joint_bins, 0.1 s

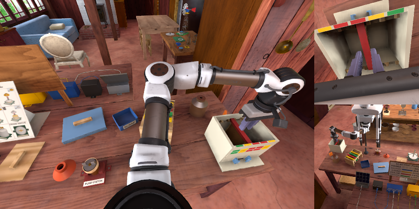R joints 7 105 86 102 -105 -91 -109, 488 -430 169, 0 0 -100, 1 100 0, 21. Torso joints 665. Base. Camera 251 -14 600, 70 -12 -70, -17 -99 0

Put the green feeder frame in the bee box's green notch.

117 131 123 133 124 126 123 56 128 128 128 128
